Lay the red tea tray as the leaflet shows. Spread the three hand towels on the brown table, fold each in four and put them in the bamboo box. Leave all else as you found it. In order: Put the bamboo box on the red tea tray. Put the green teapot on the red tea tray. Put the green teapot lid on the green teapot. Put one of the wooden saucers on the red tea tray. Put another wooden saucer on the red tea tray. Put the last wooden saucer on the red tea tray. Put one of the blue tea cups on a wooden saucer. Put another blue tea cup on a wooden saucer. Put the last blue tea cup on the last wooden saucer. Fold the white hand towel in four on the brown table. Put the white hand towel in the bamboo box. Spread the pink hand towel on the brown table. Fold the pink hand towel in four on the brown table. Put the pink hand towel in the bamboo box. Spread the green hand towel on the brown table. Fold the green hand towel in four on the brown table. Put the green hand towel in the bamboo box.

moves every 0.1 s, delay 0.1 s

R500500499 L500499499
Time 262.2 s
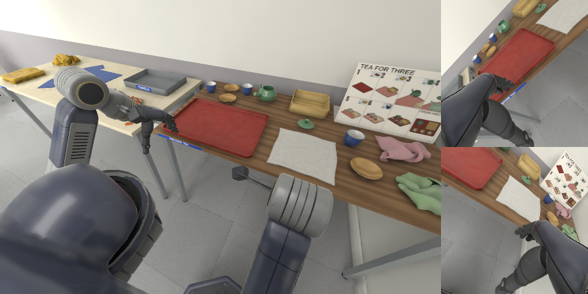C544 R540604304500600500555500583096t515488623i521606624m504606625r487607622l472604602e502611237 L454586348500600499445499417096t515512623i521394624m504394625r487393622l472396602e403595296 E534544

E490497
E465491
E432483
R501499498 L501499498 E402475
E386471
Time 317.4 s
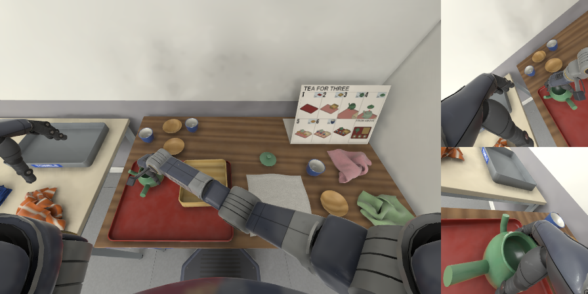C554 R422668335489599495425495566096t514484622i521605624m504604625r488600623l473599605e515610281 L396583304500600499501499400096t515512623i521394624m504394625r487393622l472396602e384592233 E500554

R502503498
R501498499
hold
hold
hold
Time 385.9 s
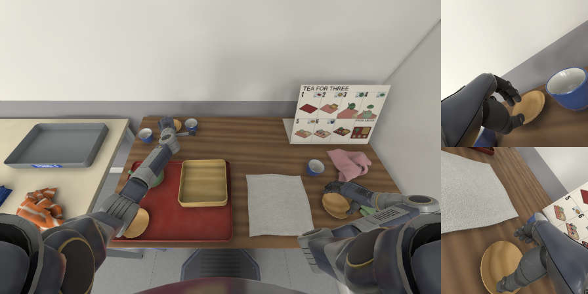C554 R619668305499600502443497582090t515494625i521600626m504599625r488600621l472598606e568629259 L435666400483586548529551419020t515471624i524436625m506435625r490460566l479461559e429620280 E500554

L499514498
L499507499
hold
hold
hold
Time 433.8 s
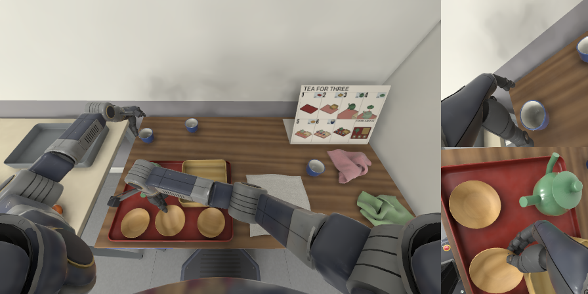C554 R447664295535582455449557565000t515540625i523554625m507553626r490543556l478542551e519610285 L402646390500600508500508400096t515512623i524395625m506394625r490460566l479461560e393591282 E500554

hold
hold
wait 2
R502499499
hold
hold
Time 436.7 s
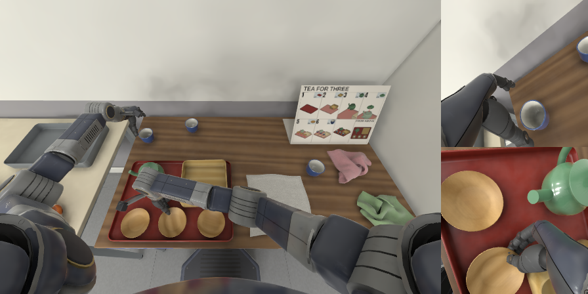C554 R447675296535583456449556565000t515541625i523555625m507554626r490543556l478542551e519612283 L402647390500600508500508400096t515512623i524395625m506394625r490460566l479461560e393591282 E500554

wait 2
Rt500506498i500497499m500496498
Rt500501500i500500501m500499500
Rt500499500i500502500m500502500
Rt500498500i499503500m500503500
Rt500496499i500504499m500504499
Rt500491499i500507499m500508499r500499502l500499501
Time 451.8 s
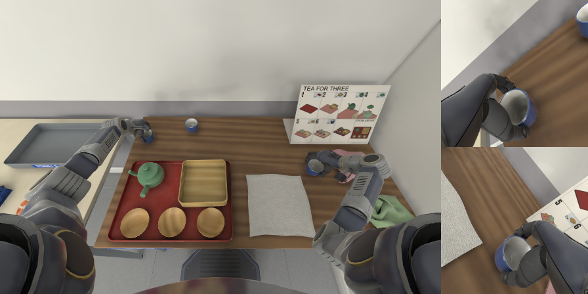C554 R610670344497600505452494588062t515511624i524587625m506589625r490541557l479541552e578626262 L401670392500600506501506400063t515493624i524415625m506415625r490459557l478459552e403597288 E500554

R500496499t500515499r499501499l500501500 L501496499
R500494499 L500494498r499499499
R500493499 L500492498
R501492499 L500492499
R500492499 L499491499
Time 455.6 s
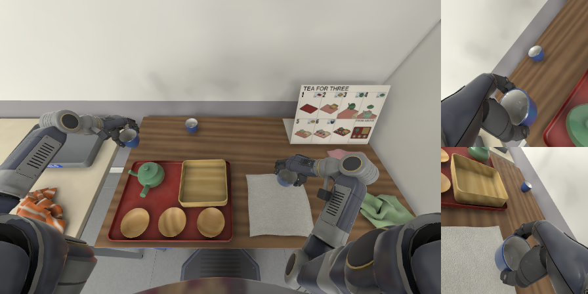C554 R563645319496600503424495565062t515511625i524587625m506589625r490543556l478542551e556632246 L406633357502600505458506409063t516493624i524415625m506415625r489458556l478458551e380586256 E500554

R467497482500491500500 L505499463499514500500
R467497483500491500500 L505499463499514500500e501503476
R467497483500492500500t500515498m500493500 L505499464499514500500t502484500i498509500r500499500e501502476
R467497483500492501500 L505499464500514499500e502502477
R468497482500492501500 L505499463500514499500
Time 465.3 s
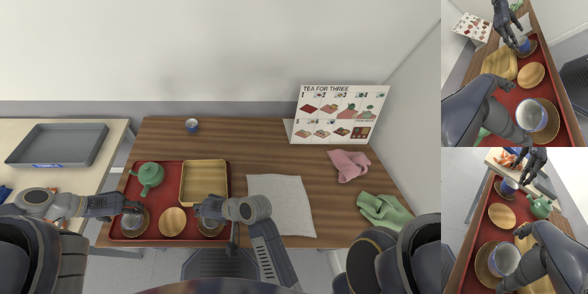C554 R492657287495600501405495531095t515492624i524601626m506602626r490540566l479539560e543622210 L417650287505600502405505469095t515508624i524398626m506398625r490460566l478460559e378555221 E500554

R503476500 L506474513500495499500e501487501
R506478501 L509485522501490498500t500501500i500499500m500499500e498494506
R510482503t500504501i499501500m500499500 L511493528502487498500
R513486505500502500500t500501500 L512496531502486499500m500499500
R518491506500503500500t500503501 L513498533502486499500
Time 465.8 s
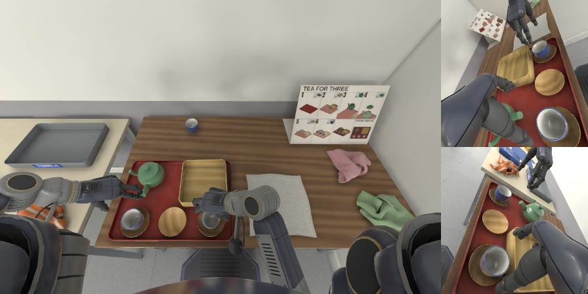C554 R494645288495600501405495531094t515492624i524601626m506602626r490540566l479539560e544625215 L420638296506600504410507457096t515509624i524398626m506398625r490460566l478460559e378548223 E500554

R523494507500503500500t500507501i500499500m500497500r500500498l500500498 L513498532502486499500t500501500m500499500e495500524
R525496507500503500500t499500500m500498500r500500501l500501500 L513498532503486498500e495496525
R526497508500503500500t500502500i500502499m500499500r500501500 L513498532503486498500i500498499m500499500e496494528
R525497508500503500500t500497499r500500501l500500501 L513499531502487499500e497492532
R525498508500503500500t500499499i501503498m500499499 L514499531502487499500i500497499m500499500
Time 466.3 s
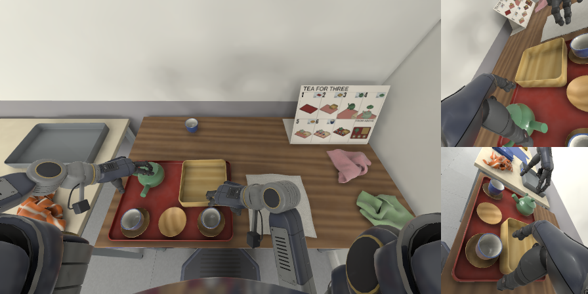C554 R506641292495600502407495536087t515496625i523597627m506599626r490540566l479539559e542625217 L426637314507599509425511435096t515510624i524399626m506397625r490460566l478460559e375547236 E500554

R526497508500503500500 L513498532502486499500
R525497507500503499500m500499500 L513498531502486499500
R517498504i500503498 L509498520502491499500
R507499501500501500500i500504498 L504499507
Rt500501500i500508498m500499500 Le499503499
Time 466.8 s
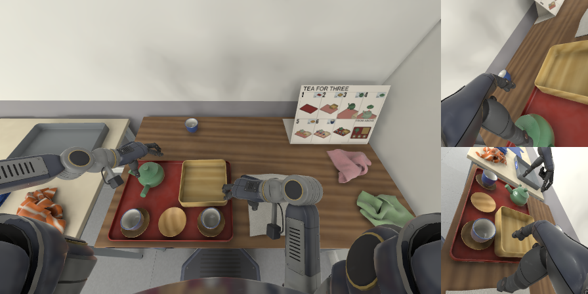C554 R518640296496600502409495541087t515495624i523595627m506598625r490540566l478539560e541627221 L432636330507599513442515420096t515510624i524398625m506396625r490460566l478460559e376539257 E500554

Rt500506501i500506498m500497500r500500499l501500499 Le498506496
Rt500499500i500503498m500501500r500500501l501500500 Le497507494
Rt500498500i500498499m500501500r500500501 Le497510493
Le496513490
Rt500499500 Le496520487
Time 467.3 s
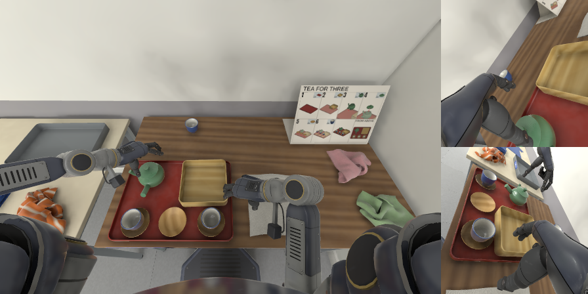C554 R518640296496600502409495542087t515496625i523599625m506598625r490540566l479539560e541627221 L432637331507599514442515420096t515510624i524398625m506396625r490460566l478460559e376543255 E500554

Rr500500499 Le495525482
L501499498e496532479
R503499500t500501500i500498500m500499500e501502501 L502498502500499500500t500501500e498535482
R513498503500501500500i500499500e499502507 L507498514501494500500e500531499
R522498507500503500500i500498500 L511498527502489499500i500498499m500499500e503532514
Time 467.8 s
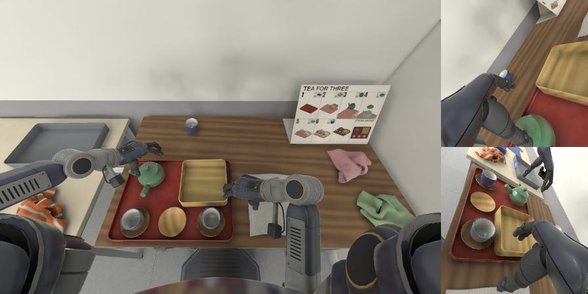C554 R518640296496600502409495542088t515495624i523598625m506598625r490540566l479539560e541627222 L433636331507599514442515420096t515510624i524398625m506396625r490460566l478460559e374557246 E500554

R526498509500503500500t500501500i501500500m500499500 L514498533502487499500e506541518
R526497508500503500500i500499500 L513498533502486499500i500497499m500499500e510547517
R526497507500503500500t500505501i500497501m500497500l500500499 L512498532502485499500e513547518
R525497507500503500500t499500500i500499500m500499500l499500500 L513497531503486499500t500501500m500499500e516541522
R525497508500503500500t500504500i500497500m500498500l500500499 L513498531503486499500
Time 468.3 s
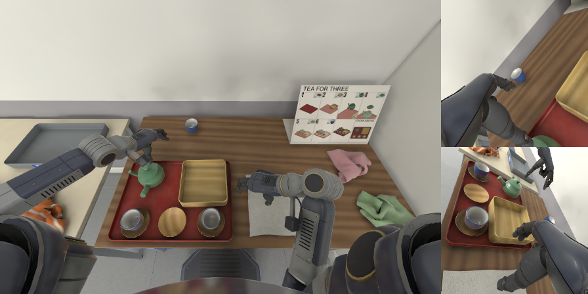C554 R531638300496600502412495546083t515498625i523596625m506596625r490540566l479539559e542629228 L438636348505598518463518409096t515511623i523397625m506395625r490460566l478460559e377579254 E500554

R526497508500503500500t500500499i500500499l500500501 L513498532502486499500i500498499m500499500
R526497508500503500500t500503500i500498500m500497500l501500500 L514499533502486499500
R525497508500503500500t500499500i501500500m500499500 L514500533502487499500
R525497507500503500500i500500501 L514505533502491499500e521512531
R525497507500504500500t500500499m500499500 L514509534502495500500
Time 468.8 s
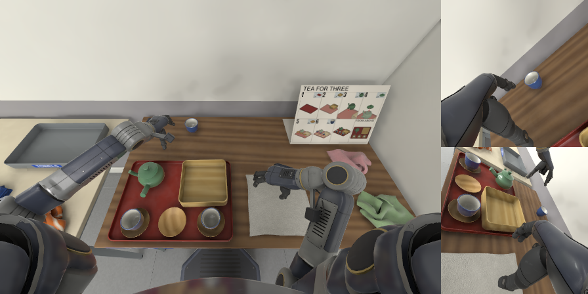C554 R543637305496600503414495551078t515500625i524593625m506594625r490540566l479539559e548631237 L444636364503598522486522403096t515512623i523398626m506394625r490460566l478460559e389595270 E500554

R525496507500504500500t500501500i500499500 L514512535
R525496508500503500500t500499500i500501500m500499500 L514515536
R525497508500503500500t500505501i500498500m500497500 L514516537e522497532
R525497507500503500500t500501500i500501500m501500500 L515516537e524495532
R525497507500503499500t500505500i500498500m500498500 L514516537e527495531
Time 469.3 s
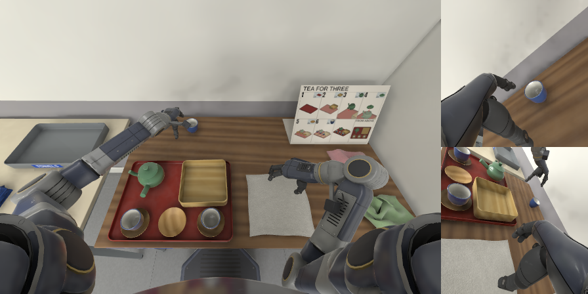C554 R557635310496600503418495557077t515500625i524594626m506592625r490540566l479539559e555632245 L452643386502597523493523403096t515512623i523399626m506394625r490460566l478460559e400596287 E500554

R524497507500503499500t500500499i500498500m500499500 L513515535
R521497506500503500500t500502500i500499500m500497500 L512513531
R516498505t500499500i500499500m500501500 L510510525
R511498503501501500500m500501500 L506506518
R508498501 L503503512
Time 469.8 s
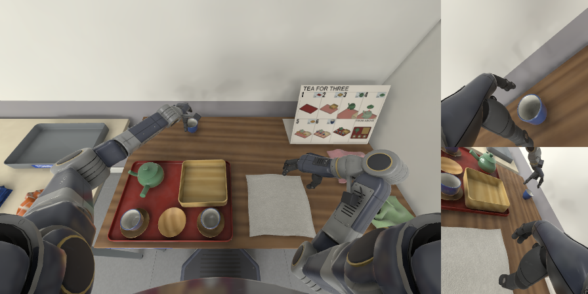C554 R568634313496600503421495561072t515504624i524591626m507590625r490540566l479539559e562631250 L458651403501597523493523403096t515512623i523399626m506394625r490460566l478460559e414594300 E500554

R504499500500501499500 L502500505
hold
hold
L499499499500500500500
hold
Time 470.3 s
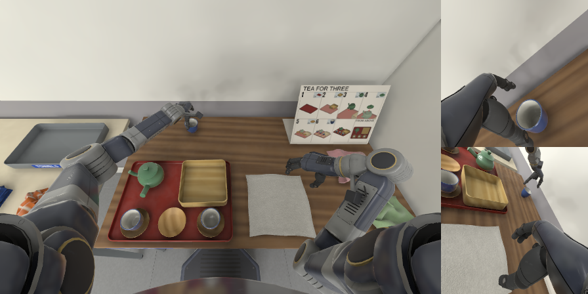C554 R571634314497600503421495562073t515503625i524591626m507591625r490540566l479539559e563631251 L459653407502597524493524403096t515512623i523399626m506394625r490460566l478460559e417593303 E500554

hold
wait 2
R499499498
L499500498
R499500499
hold
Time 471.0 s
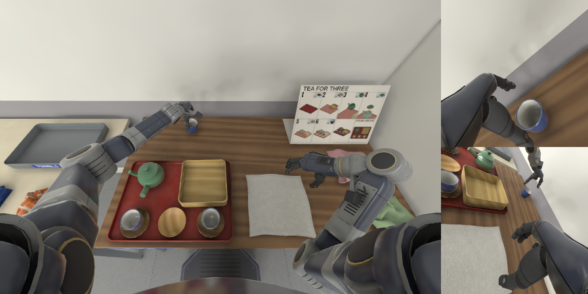C554 R571634314497600503421495562073t515503625i524591626m507591625r490540566l479539559e563631251 L459653407501597524493524403096t515512623i523399626m506394625r490460566l478460559e417593303 E500554

hold
hold
L500499500499500500500
L500499501497500500500
L501499502496500500500
L500499504495500501500
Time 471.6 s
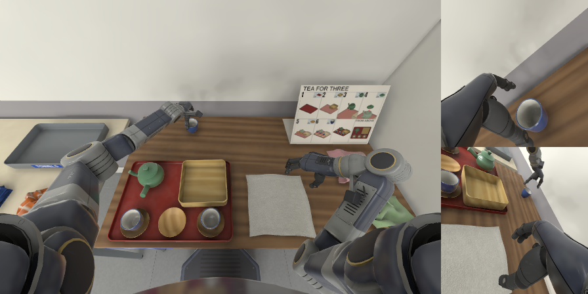C554 R571634314497600503421495562073t515503625i524591626m507591625r490540566l479539559e563631251 L459653408502598521493521402096t515512623i523399626m506394625r490460566l478460559e418592304 E500554

L500500505494500501500
L500499505493500500500
L501498503494500500500
L501498502496500500500
L500499502497500500500
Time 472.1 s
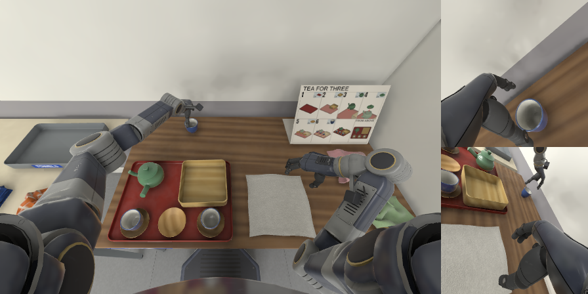C554 R571634314497600503421495562073t515503625i524591626m507591625r490540566l479539559e563631251 L459653410501600510493510401096t515512623i523399626m506394625r490460566l478460559e424588308 E500554

L500499501497500500500
hold
hold
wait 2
L500500498
R500504499e504505498 L500504498e501502502
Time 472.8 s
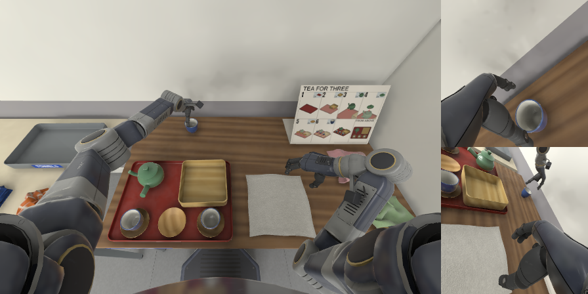C554 R571634314497600503421495562073t515503625i524591626m507591625r490540566l479539559e563631251 L460653411501600506493507400096t515512623i523399626m506394625r490460566l478460559e427587310 E500554

R500512499e504513498 L500512498e501510502
R500520499e501519499 L499519499e502518501
R499525499e497521499 L499524499e504522501
R500524499e498521499 L500523499e504522501
R500521499e500521500 L500521499e503522500
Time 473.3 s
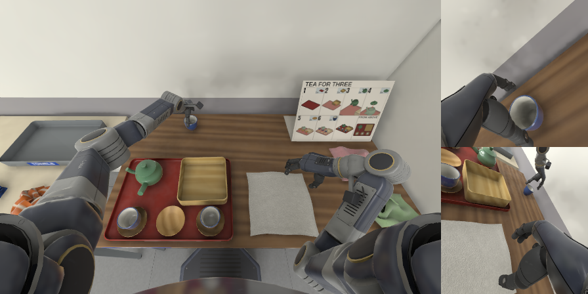C554 R571635314497600503421495562073t515503625i524591626m507591625r490540566l479539559e563631250 L459654411501600507492507400096t515512623i523399626m506394625r490460566l478460559e427586310 E500554

R500519499e501521501 L500519498e502521501
R500514498e504520503 L500514498e499518501
Re505512503 Le499510501
R500500499
hold
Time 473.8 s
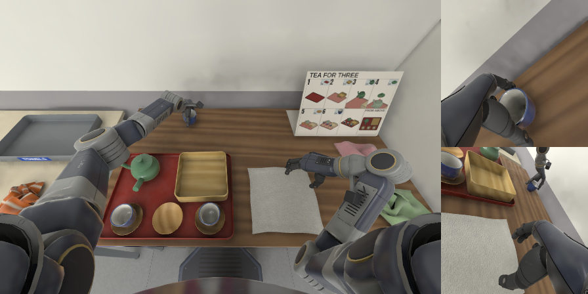C554 R571633314497600503421495562073t515503625i524591626m507591625r490540566l479539559e564631250 L459653411501600506493506400096t515512623i523399626m506394625r490460566l478460559e426586310 E500554

L500500498
hold
Lt500495501i501501500m500504500
Lt500487501i501509500m500512500
Lt500486501
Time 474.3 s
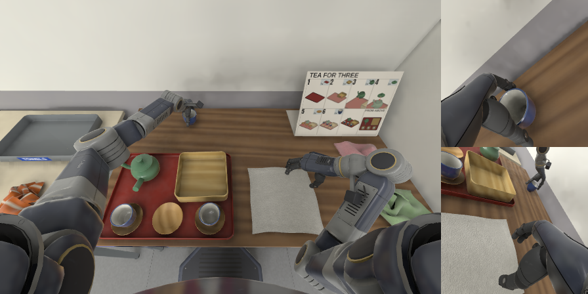C554 R571634314497600503421495562073t515503625i524591626m507591625r490540566l479539559e564631250 L460653411501600507493507400095t514510624i523401626m506396625r490460566l478460559e427586310 E500554

Lm500512500
Lt501505500i500493499m500512500
Lm500512500
Lt500507499i499502500m500500499
Lt500494501i499511500m500500499r500500498l501500499
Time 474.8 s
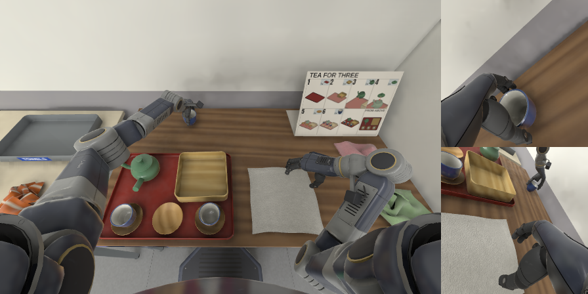C554 R571634314497600503421495562073t515503625i524591626m507591625r490540566l479539559e564631250 L460653411501600507493507400082t515506624i524400625m506416626r490460566l478460559e427586310 E500554

Lt500485502i499513500m500502499r500500497l501500497
Lt500485502i500509500m500505500
Lt500489500i500506500m500505500r500500497l501500497
Lt500492500i500505500m500507500r500500497
Lm500508499l500500498
Lt500492500i500505500m500509499r500500497l500500498
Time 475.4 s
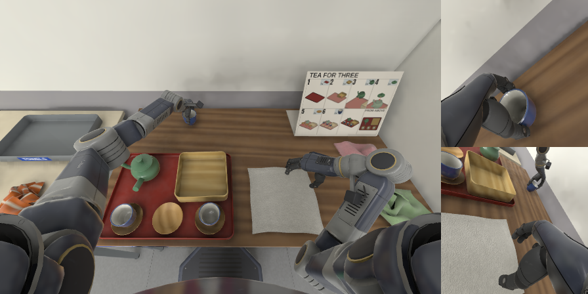C554 R571634314497600503421495562073t515503625i524591626m507591625r490540566l479539559e564631250 L460653411501600507493507400064t515494626i523415626m506415625r490460562l479460556e427586311 E500554

Lm500508499l500500498
Lt500491500r500499497l500499498
Lt500490500i500504500l500499498
hold
Lm500508499r500499498l500499499
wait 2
R499498499 L500497498t500489500i499505500r500498499
R499492499e500493501 L500492498e502493501
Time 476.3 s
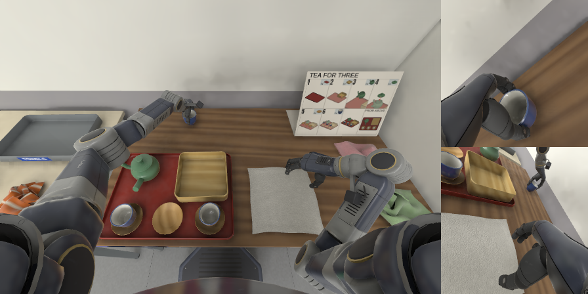C554 R571634314497600503421495562073t515503625i524591626m507591625r490540566l479539559e564631250 L460653411501600507493507401063t515495626i524417626m506417625r490459556l478458551e427586310 E500554

R500484499e500484500 L499483499e503484501
R500478499e501478501 L499476499e502478501
R500473499e504478503 L500472498e500476501
R500474499e504479503 L500473498e500477501
R500478499e501479501 L500477499e502479501
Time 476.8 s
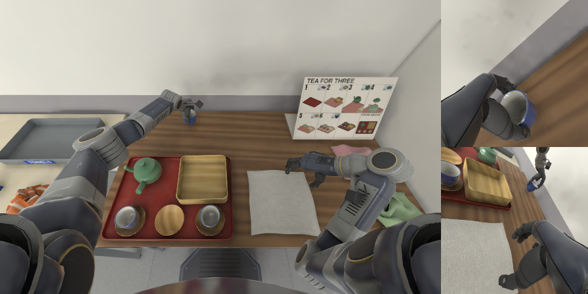C554 R571633314497600503421495562073t515503625i524591626m507591625r490540566l479539559e564630251 L460652411501600507493507400063t515495625i523417626m506417625r490457556l478458551e426584310 E500554

R500480499e500479500 L500479498e503480501
R500479499e501479500 L500478498e502479501
R500479498e500479500 L500479498e502480501
R500480498e499479500 L500480498e503480501
R499485499e497480497 L500484498e505481501
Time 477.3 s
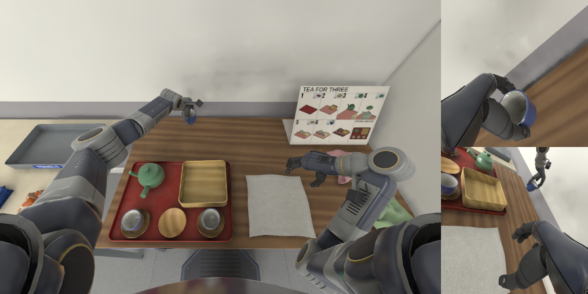C554 R571632314497600503421495562073t515503625i524591626m507591625r490540566l479539559e565631251 L459651411501600507493507400063t515495625i523417626m506417625r490457556l478458551e426585310 E500554

R499493499e497488498 Le505489501
R500498499
L500499499
hold
hold
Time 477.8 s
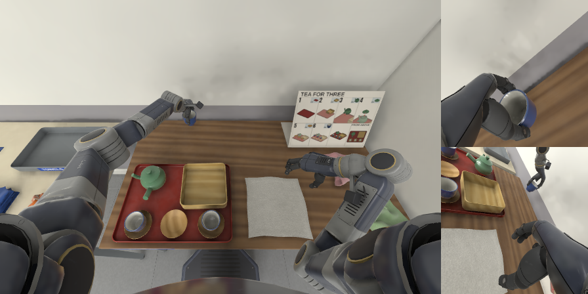C554 R571634314497600503421495562073t515503625i524591626m507591625r490540566l479539559e564631250 L460653411501600506493506400063t515495625i523417626m506417625r490457556l478458551e427586310 E500554

L500496491
L499496484
L498496476
L498494470
L499493465
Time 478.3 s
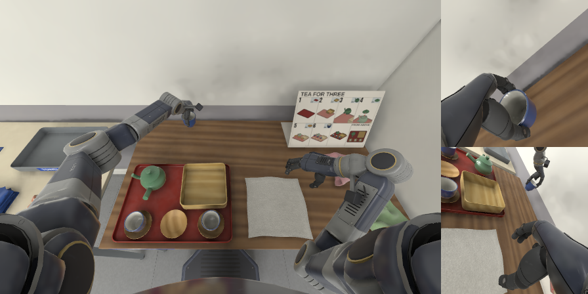C554 R571634314497600503421495562073t515503625i524591626m507591625r490540566l479539559e563631250 L459652405501600507493507401063t515495625i523417626m506417625r490457556l478458551e420587307 E500554

L499494462e473505481
L499494461e475505480
L499494460t499488499l500500499e477506479
L498494461e480506479
L498495462499502500500e482506478
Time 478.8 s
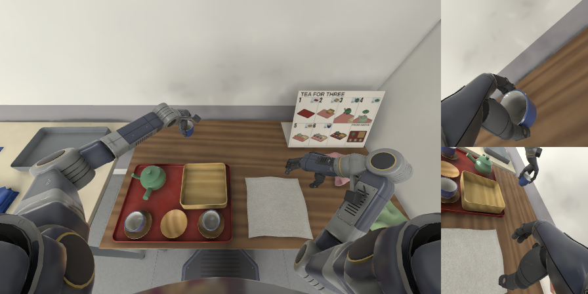C554 R571634314497600503421495562073t515503625i524591626m507591625r490540566l479539559e564631250 L459649388501600507493507401063t515495625i523417626m506417625r490457556l478458551e405591296 E500554

L498497463499507500500e481504477
L498498463500511500500e480500477
L498499464500513500500
L498499465499514500500
L498499465499515501500
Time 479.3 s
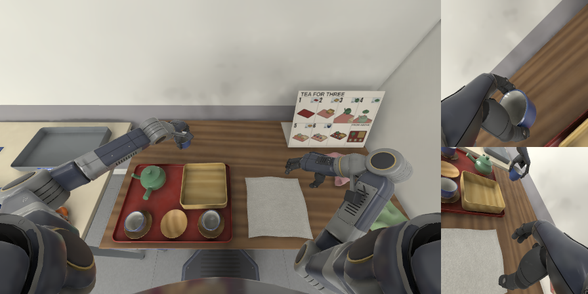C554 R571634314497600503421495562073t515503625i524591626m507591625r490540566l479539559e564631251 L458648366502600507479508403063t515495625i523417626m506417625r490457556l478458551e394592282 E500554

L498499465500515501500e482488479
L498499465500514500500e483486480
L498499465499514500500e483484481
L498499465499514500500e485483482
L498499466500514500500e486479484
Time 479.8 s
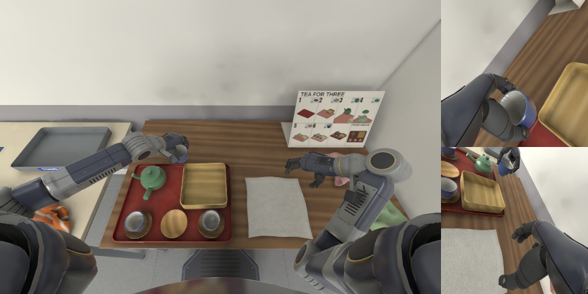C554 R571634314497600503421495562073t515503625i524591626m507591625r490540566l479539559e564631251 L457648349503600507456507410063t515495625i523417626m506417625r490457556l478458551e384587270 E500554

L498499466500514500500
L498500465499514500500t501488500m500508498
L498500465499514500500
L498499466500513500500
L498499466500513500500
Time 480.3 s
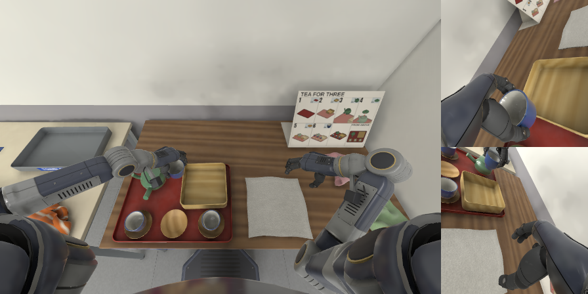C554 R571634315497600503421496562073t515503625i524591626m507591625r490540566l479539559e564631251 L456648329504600505432506427063t515495625i523417626m506417625r490457556l478458551e377575261 E500554

L499500465500514500500
L498500465499514500500
L498499466499514500500e497478493
L498499466500514500500e497492482
L499500465500514500500e497501476
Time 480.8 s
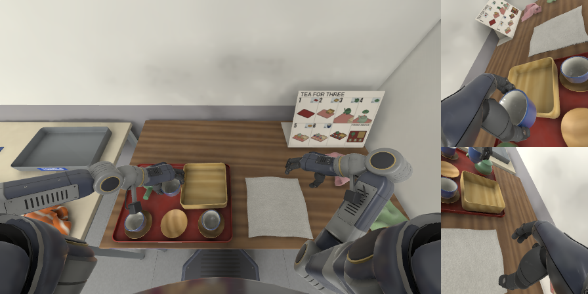C554 R571633315497600503421496562073t515503625i524591626m507591625r490540566l479539559e564631251 L454648311505600504416506447063t515495625i523417626m506417625r490457556l478458551e374559257 E500554

L499501465500514500500e499505476
L500504466500514500500
L499512469500509500500
L500519473500504500500
L500526479
